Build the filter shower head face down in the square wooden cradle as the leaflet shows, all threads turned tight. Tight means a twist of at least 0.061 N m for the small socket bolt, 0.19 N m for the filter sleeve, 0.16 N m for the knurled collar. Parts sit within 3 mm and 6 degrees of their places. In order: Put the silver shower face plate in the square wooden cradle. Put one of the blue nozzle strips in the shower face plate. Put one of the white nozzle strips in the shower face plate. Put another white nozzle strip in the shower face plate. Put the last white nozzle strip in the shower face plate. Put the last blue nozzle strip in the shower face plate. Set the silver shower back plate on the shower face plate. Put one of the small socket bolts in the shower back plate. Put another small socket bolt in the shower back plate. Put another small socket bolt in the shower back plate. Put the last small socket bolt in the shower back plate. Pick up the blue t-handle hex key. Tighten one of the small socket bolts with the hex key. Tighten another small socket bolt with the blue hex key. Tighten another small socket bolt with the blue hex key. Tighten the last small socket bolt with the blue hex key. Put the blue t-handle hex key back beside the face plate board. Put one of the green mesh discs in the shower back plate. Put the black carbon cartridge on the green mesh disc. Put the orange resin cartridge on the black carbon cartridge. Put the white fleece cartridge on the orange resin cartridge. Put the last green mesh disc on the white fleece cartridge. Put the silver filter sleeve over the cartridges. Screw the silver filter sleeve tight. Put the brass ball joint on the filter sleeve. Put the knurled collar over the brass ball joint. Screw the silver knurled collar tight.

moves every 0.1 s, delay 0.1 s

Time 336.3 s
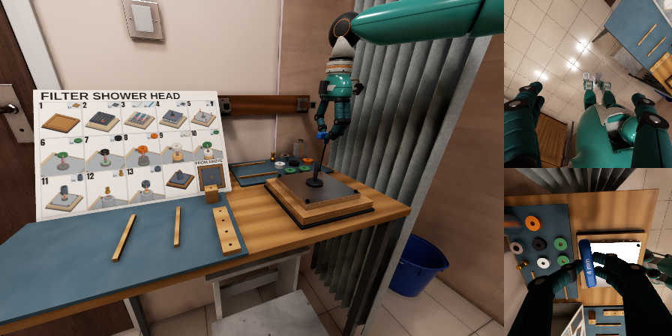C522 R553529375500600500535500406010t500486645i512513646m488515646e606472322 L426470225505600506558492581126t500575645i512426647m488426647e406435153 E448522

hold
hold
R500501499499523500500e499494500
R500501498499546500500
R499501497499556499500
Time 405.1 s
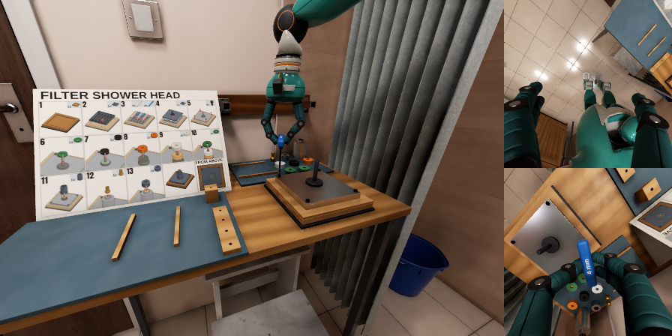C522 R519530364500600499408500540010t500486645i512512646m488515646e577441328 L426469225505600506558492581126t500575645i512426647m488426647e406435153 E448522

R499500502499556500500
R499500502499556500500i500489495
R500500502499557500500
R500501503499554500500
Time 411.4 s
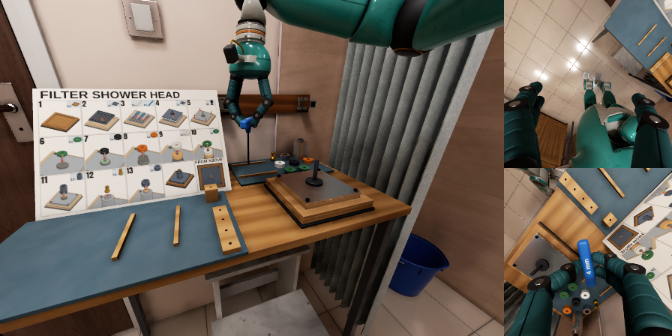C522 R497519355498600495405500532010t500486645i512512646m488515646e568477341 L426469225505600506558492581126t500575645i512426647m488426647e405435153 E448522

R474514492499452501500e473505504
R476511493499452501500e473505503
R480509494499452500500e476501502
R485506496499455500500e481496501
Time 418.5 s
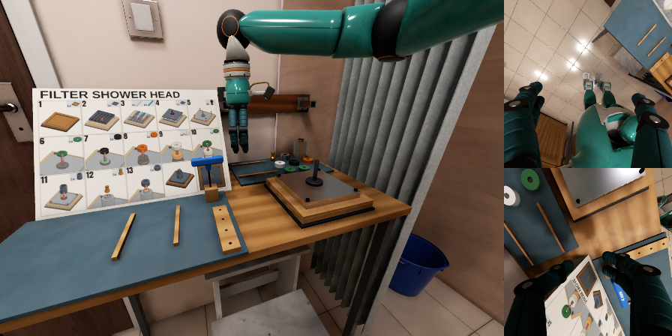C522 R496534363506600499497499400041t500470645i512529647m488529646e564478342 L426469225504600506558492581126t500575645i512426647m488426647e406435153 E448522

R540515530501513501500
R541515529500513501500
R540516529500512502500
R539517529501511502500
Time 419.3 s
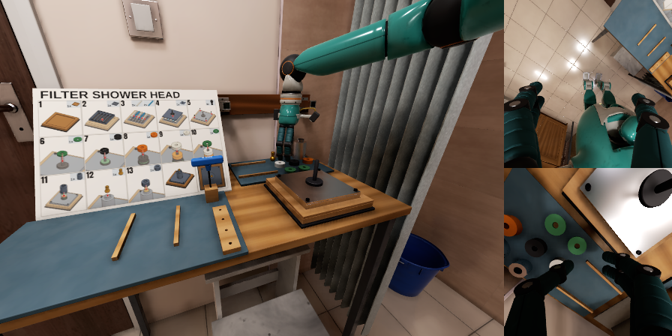C522 R530548387501600500462500407041t500470645i512529647m488529646e582474337 L426469225505600506558492581126t500575645i512426647m488426647e406435153 E448522

R505512504e499501500
R501503501501501500500
hold
hold
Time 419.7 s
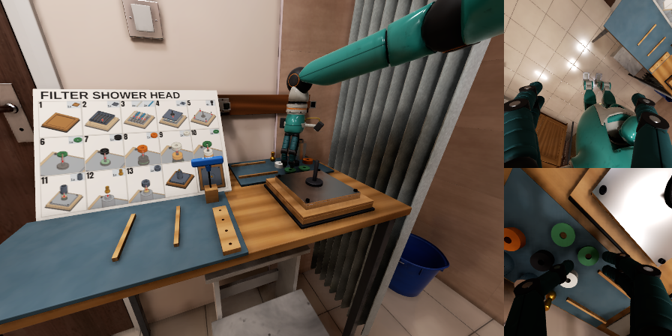C522 R533554390500600500458500409041t500470645i512529647m488529646e582475337 L426469225505600506558492581126t500575645i512426647m488426647e406435153 E448522

R500500500
hold
Re500504500
Re502513499
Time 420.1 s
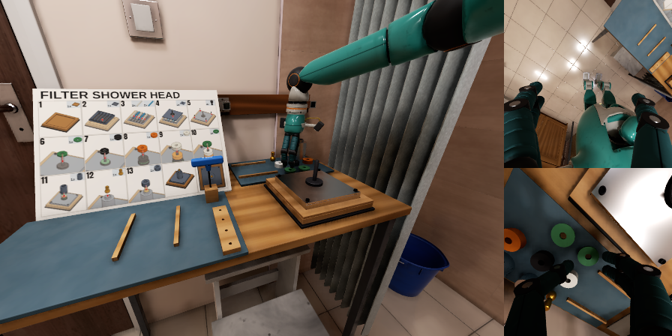C522 R533554390500600500458500409041t500470645i512529647m488529646e582475337 L426469225505600506558492581126t500575645i512426647m488426647e406435153 E448522

Re504519498
Re503522498
R500500501e502523497
Re501524497
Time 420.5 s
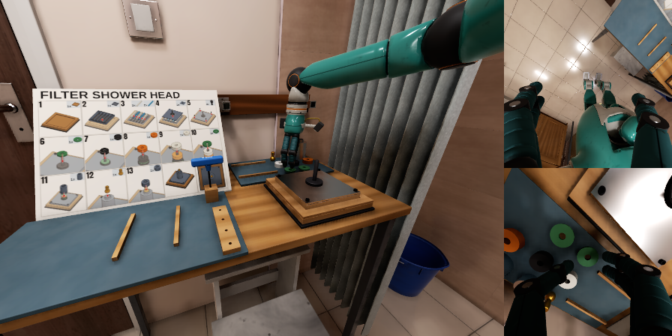C522 R533554390500600500458500409041t500470645i512529646m488529646e583482336 L426469225505600506558492581126t500575645i512426647m488426647e406435153 E448522

Re499527496
R500500500e497528496
R500498501e496527495
R501502500e493529495
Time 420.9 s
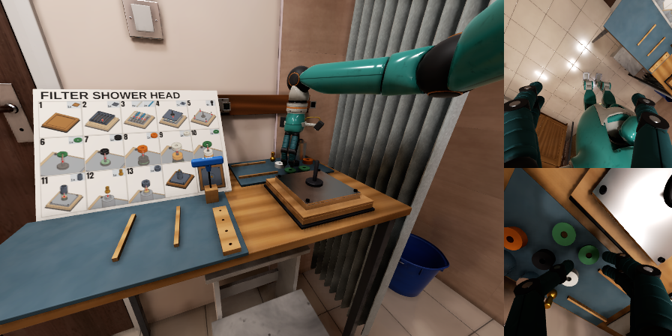C522 R533553390500600500458500409041t500470645i512529646m488529646e583493334 L426469225504600506558492581126t500575645i512426647m488426647e406435153 E448522

Re491528495
R500499501e489527494
Re487527494
R500499501501500500500e485525494
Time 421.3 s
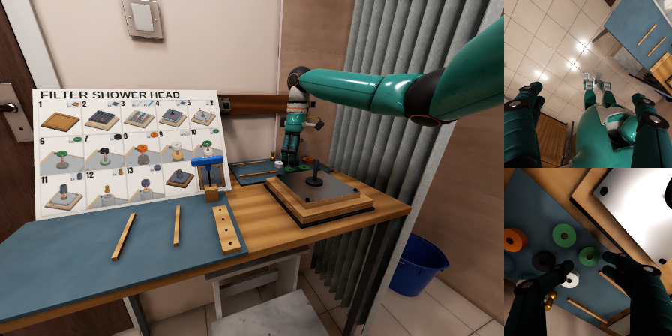C522 R533553390500600500458499409041t500470645i512529646m488529646e579505332 L426469225504600506558492581126t500575645i512426647m488426647e406435153 E448522

R500501500e488518495
hold
hold
hold
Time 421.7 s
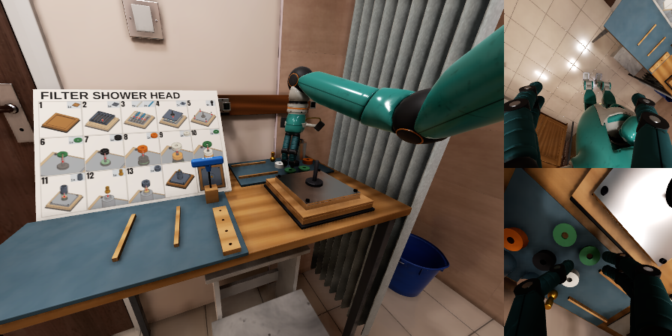C522 R533554390500600500458500409041t500470645i512529646m488529646e575513330 L426469225505600506558492581126t500575645i512426647m488426647e406435153 E448522

hold
R500504499500505500500e503498500
R500508499500509500500e505497500
R500510499500507500500e503499500
R500510499
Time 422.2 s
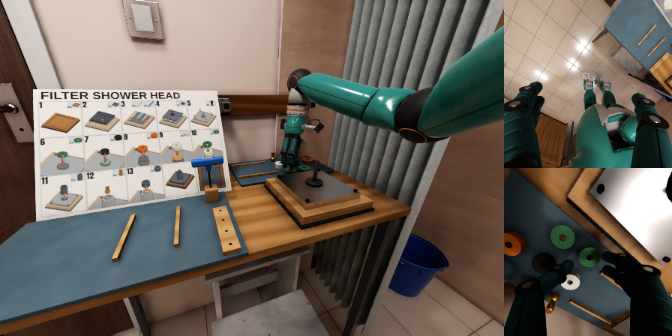C522 R533555390500600500452500412041t500470645i512529646m488529646e576512330 L426469225504600506558492581126t500575645i512426647m488426647e406435153 E448522

R500509499
R500508500
R500507500
R500507500
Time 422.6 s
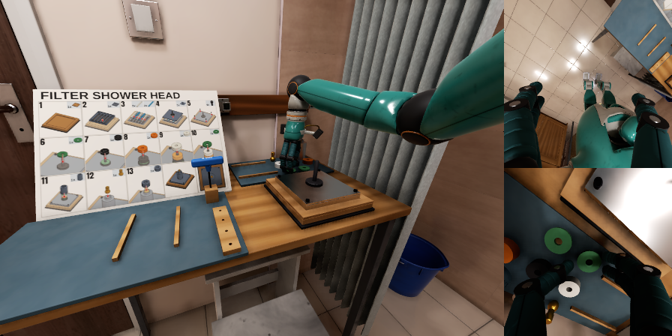C522 R533559389500600500450500413041t500470645i512529646m488529646e576513329 L426469225505600506558492581126t500575645i512426647m488426647e406435153 E448522

hold
hold
R499500500t500504500i500496500m500496500
Rt500505500i500495500m500495500
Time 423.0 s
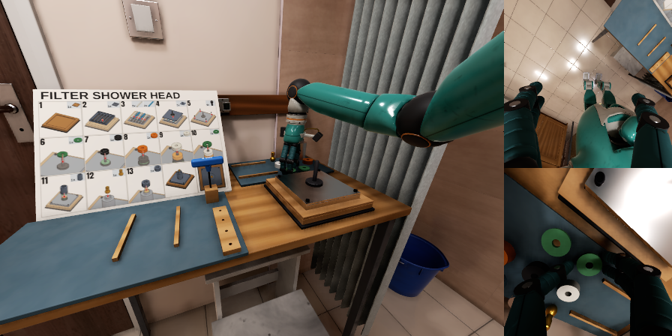C522 R533561389500600500450500413041t500470645i512529646m488529646e576514329 L426469225505600506558492581126t500575645i512426647m488426647e406435153 E448522

Rt500505500i500495500
Rt500505500i500495500m500495500
Rt500505500i500495500m500495500
Rt500501500i500499500m500499500
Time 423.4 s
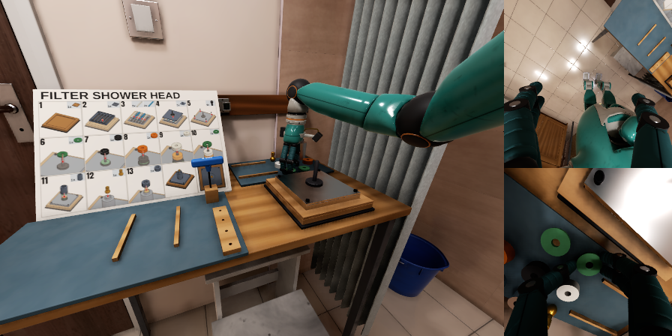C522 R533561389500600500450500413031t500475646i512524647m488524647e576514329 L426469225505600506558492581126t500575645i512426647m488426647e406435153 E448522

Rt500504499i500497499m500498499
Rt500508497i500495498m500495498
Rt500509497i500494498m500494498
hold
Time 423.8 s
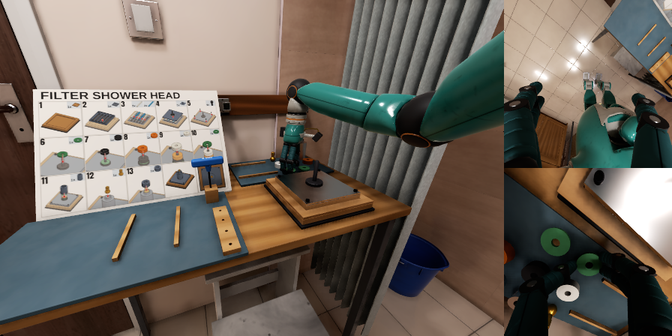C522 R533561389500600500450500413030t500476646i512523647m488523646e576514329 L426469225505600506558492581126t500575645i512426647m488426647e406435153 E448522

Rt500509497i500493498m500493498
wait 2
R500495500
R501489500
R501482500e504489505
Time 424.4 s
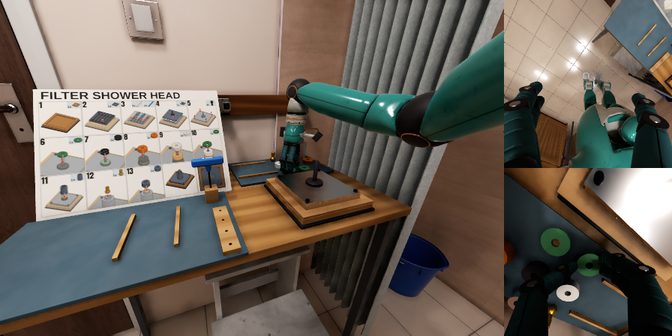C522 R533561389500600500450500413028t500477645i512522646m488523646e576514329 L426469225505600506558492581126t500575645i512426647m488426647e406435153 E448522

R501477497e509482506
R502470490e518472506
R504464482499500500500e527464503
R508464471e534459498
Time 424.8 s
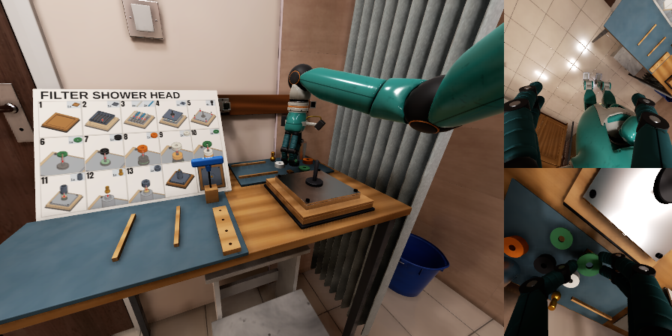C522 R534551388500600501450501413028t500477645i512522646m488523646e581506331 L426469225505600506558492581126t500575645i512426647m488426647e406435153 E448522

R509468461e537460492
R510474454e535468487
R511482451e535475482
R510488454499501500500e527488483
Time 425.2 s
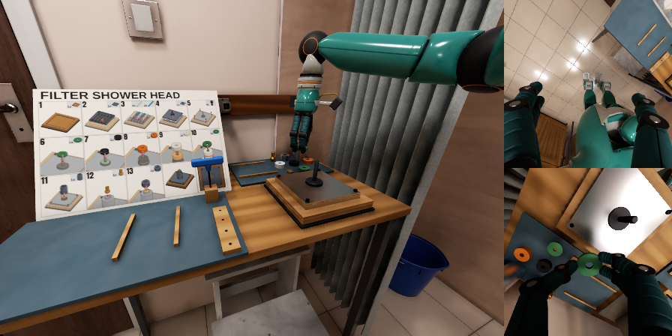C522 R537537373500600501450501413028t500477645i512522646m488523646e596490328 L426469225505600506558492581126t500575645i512426647m488426647e406435153 E448522

R509495461e521500484
R506504474e512507489
R503510487
R501511495
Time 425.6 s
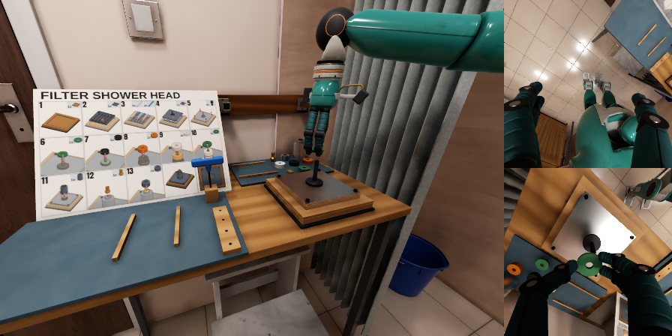C522 R540534356500600501450501414028t500477645i512522646m488523646e605488322 L426469225505600506558492581126t500575645i512426647m488426647e406435153 E448522

R500507498
R500504500
hold
hold
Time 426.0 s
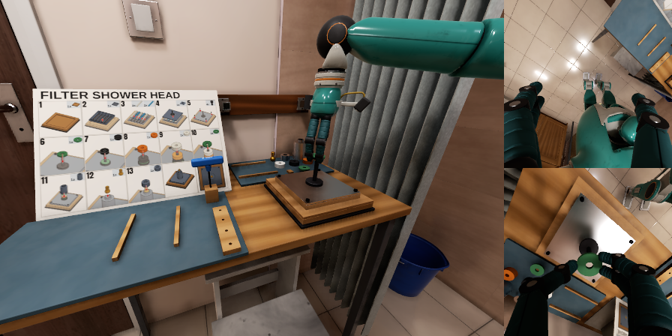C522 R540538355500600500450500414028t500477645i512522646m488523646e606490321 L426469225505600506558492581126t500575645i512426647m488426647e406435153 E448522

hold
R502502499
R503503498
R503502498
R501501499
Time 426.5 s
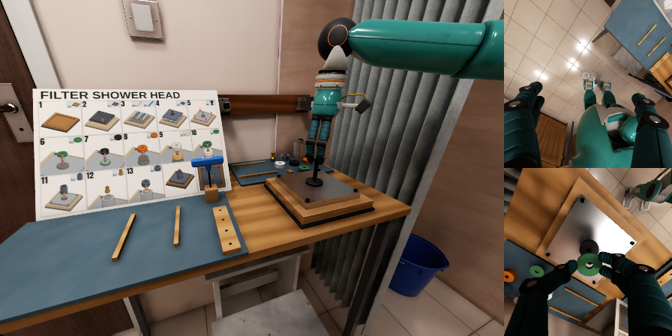C522 R541538355500600500450500414028t500477645i512522646m488523646e607490320 L426469225505600506558492581126t500575645i512426647m488426647e406435153 E448522

R500501500
hold
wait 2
R500501500
R500503500
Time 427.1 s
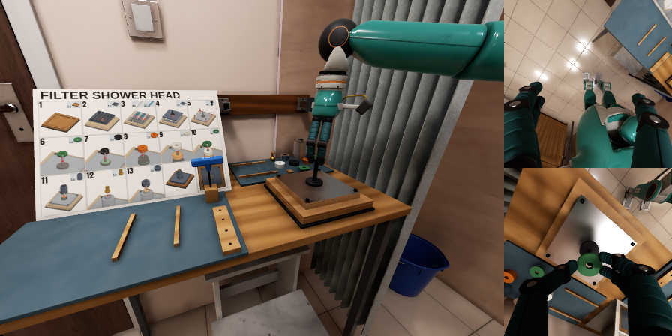C522 R541539355500600500450500414028t500477645i512522646m488523646e607491320 L426469225505600506558492581126t500575645i512426647m488426647e406435153 E448522

R499506500
R499508500
R500510500
R500513500
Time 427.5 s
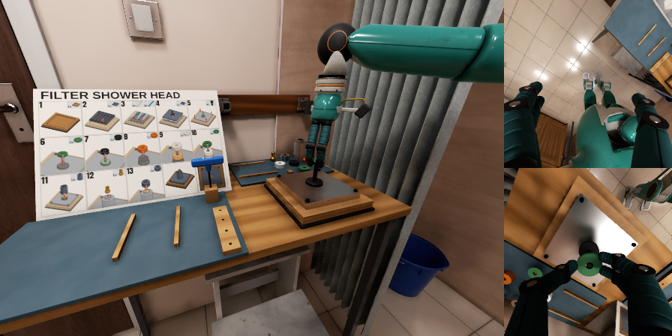C522 R541541355500600500450500414028t500477645i512522646m488523646e607491320 L426469225505600506558492581126t500575645i512426647m488426647e406435153 E448522

R500517500
R500519500
R500518500
R500514500
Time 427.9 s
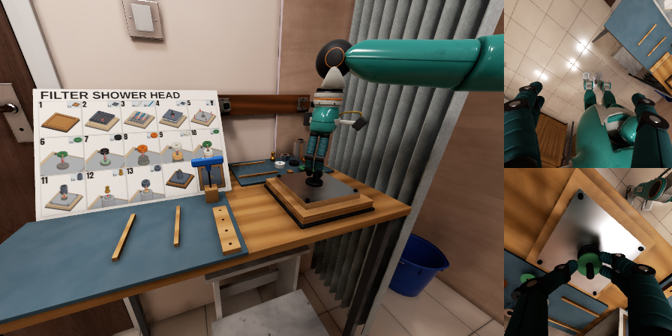C522 R541548355500600500450500414028t500477645i512522646m488523646e607494319 L426469225505600506558492581126t500575645i512426647m488426647e406435153 E448522

R500509500
R500504500
hold
hold
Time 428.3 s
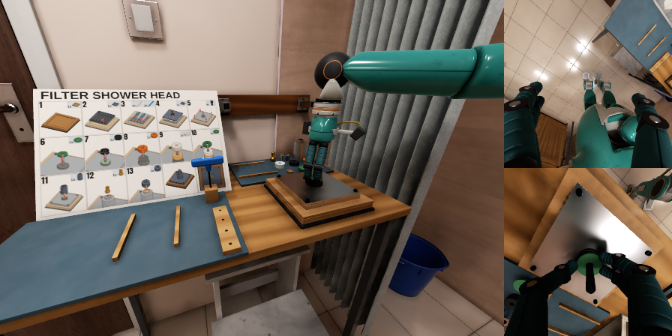C522 R541552354500600500450500414029t500477645i512523646m488523646e607496319 L426469225505600506558492581126t500575645i512426647m488426647e406435153 E448522

Rt500506499i500495499m500494499
Rt500502500i500498500m500498500
Rt500499500i500501500m500501500
Rt500498500i500502500m500502500
Rt500497500i500504500m500503500
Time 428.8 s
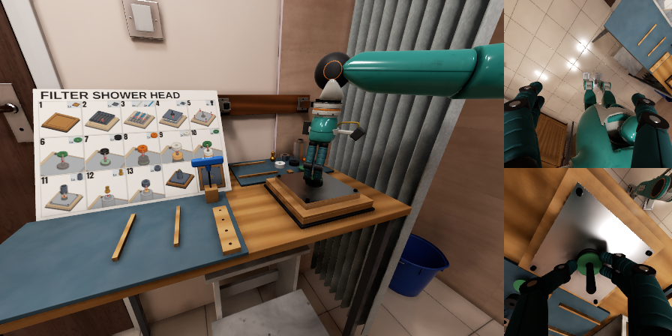C522 R541552354500600500450500414030t500476646i512523647m488524647e607495319 L426469225505600506558492581126t500575645i512426647m488426647e406435153 E448522

Rt500496500i500504500m500504500
hold
Ri500502500
Rt500498500
